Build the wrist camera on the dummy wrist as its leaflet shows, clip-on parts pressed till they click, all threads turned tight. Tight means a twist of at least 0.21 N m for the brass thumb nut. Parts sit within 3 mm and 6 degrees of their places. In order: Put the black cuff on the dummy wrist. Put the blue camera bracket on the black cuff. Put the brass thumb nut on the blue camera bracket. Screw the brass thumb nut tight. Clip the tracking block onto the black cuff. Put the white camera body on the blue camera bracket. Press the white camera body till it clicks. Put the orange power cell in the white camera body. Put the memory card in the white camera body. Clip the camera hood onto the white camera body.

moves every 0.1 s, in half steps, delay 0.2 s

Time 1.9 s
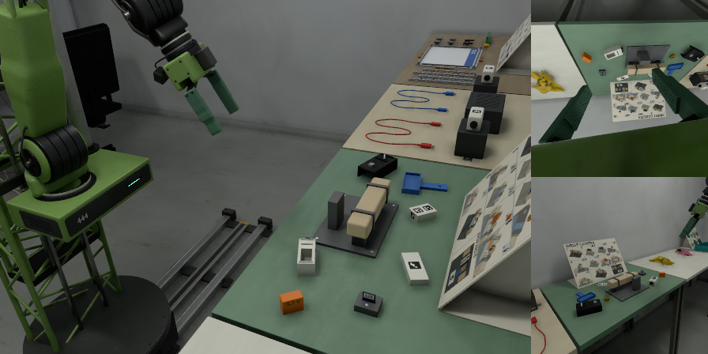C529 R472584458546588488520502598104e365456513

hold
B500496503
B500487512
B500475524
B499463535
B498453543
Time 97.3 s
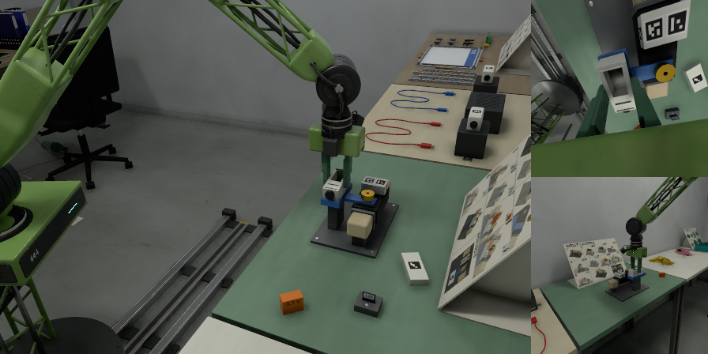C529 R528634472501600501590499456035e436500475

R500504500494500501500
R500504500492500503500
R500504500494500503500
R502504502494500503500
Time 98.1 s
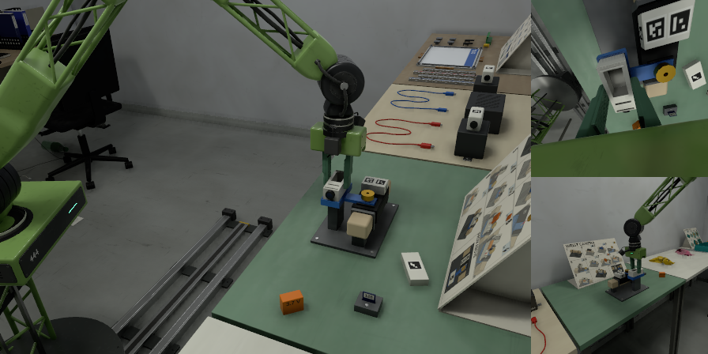C529 R528634472498600494590499457035e437501477

R500506500
R500510500
R500514500
R500518502
R500524502
R500528500
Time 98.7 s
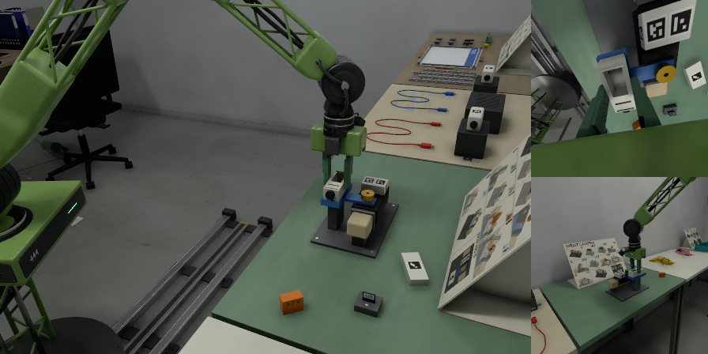C529 R528635472498600493590499457035e438501477

R500528500
hold
R500526502
R500520502
R500516502
R500510500
R500506500
R500504502
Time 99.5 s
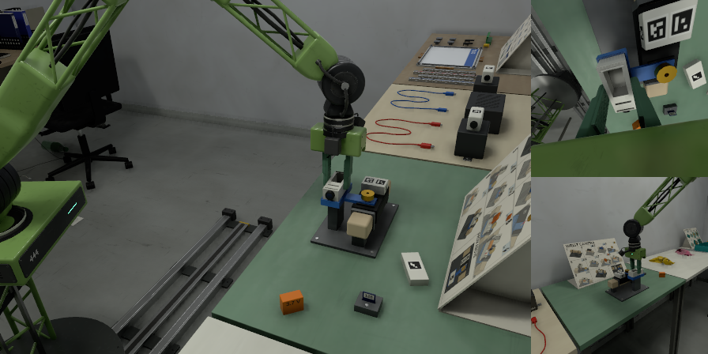C529 R528635472498600493590499457035e438502478

R500502502
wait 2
R500502502502500500514
hold
R500502500
hold
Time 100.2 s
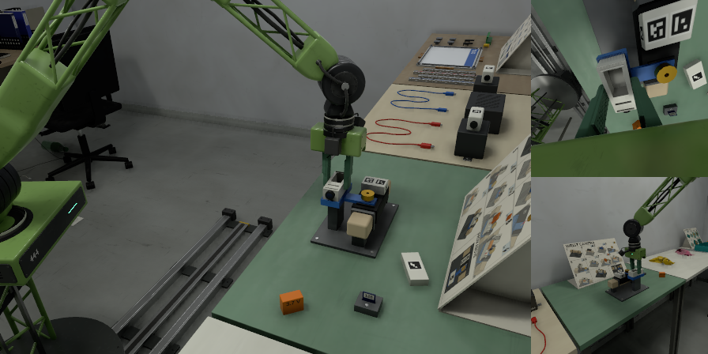C529 R528635472498600494590499457041e438501477

R500494500
R500480500
R495464493500502498500
R491452481500508498500
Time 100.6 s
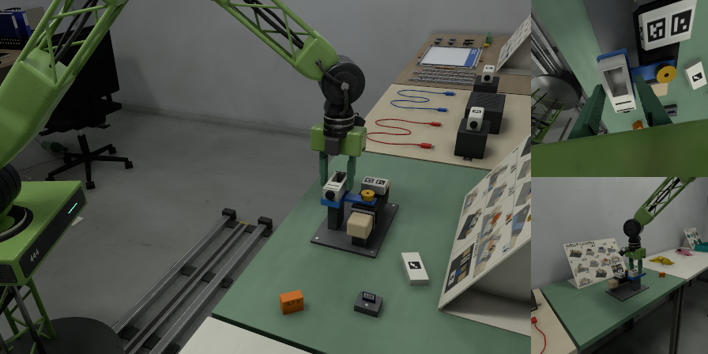C529 R528634472498600494590500457050e437501477

R482458458502516500491
R471478431502524500500
R459492409502532498500
R452500396504540497500
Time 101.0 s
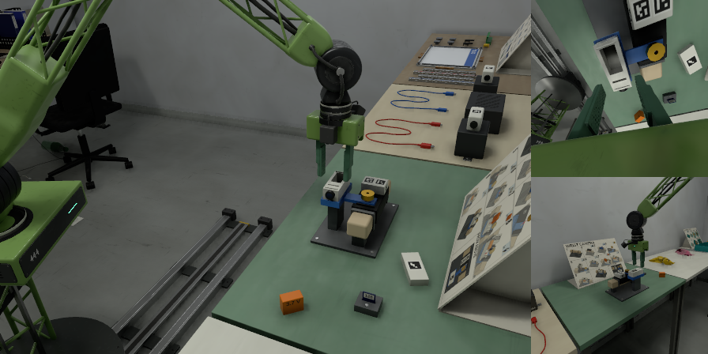C529 R525625465498600495586499449047e432496475

R450512386504544497500
R450528382502542498500
R450552384502542498500
R450576386504544497500
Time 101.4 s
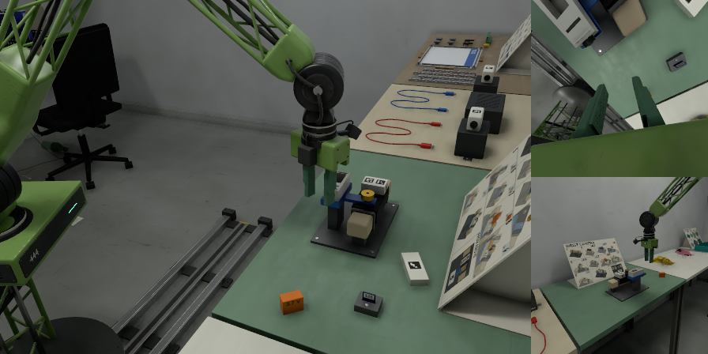C529 R514627442499600498567499425041e426492461

R453586391504540499500
R459584403502536500500
R466568424500528498500
R477544451500518498500
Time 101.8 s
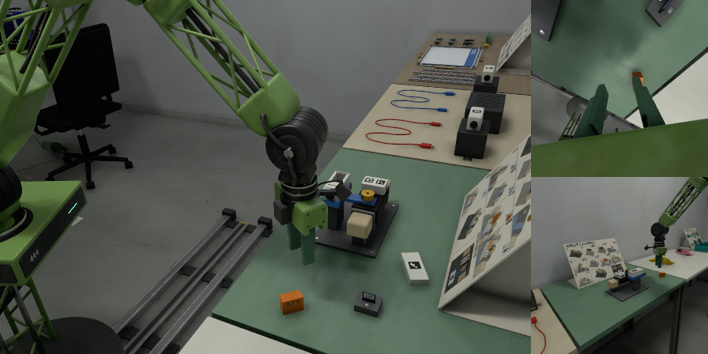C529 R504643417500600501540501408041e426496445

R489522475500510500500
R497508490
hold
R500498500
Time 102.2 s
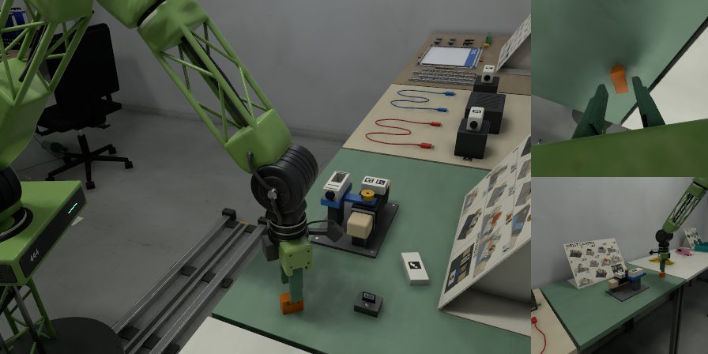C529 R499652408501600501528501404041e429501435

hold
R500504500
R500508500
R500516500
R500524502498500502500
